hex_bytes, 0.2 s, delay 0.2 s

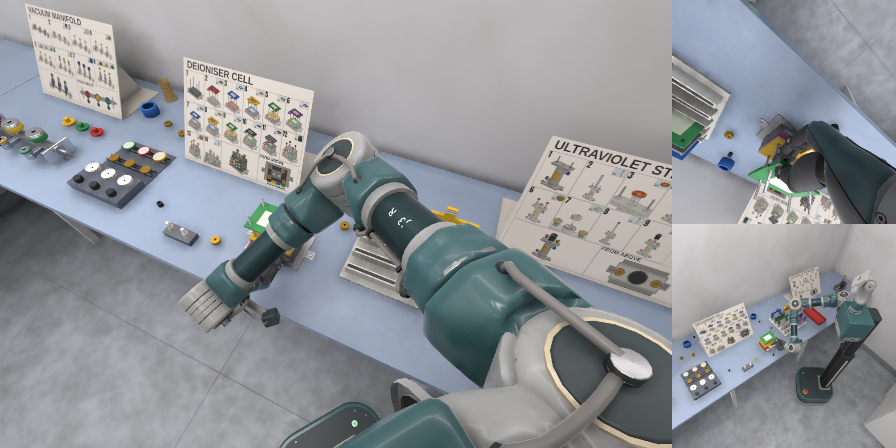R -134 615 357, 38 5 92, -9 100 -1, 0, tips 14 40 124, 24 53 125, 7 54 126, -10 43 56, -22 41 51. Base. Head -27 55. Camera 718, 0 82 57, 100 0 0

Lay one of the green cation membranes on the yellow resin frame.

80083B804800800800FEA800800800800800800800800800800800800800800800800800800800800
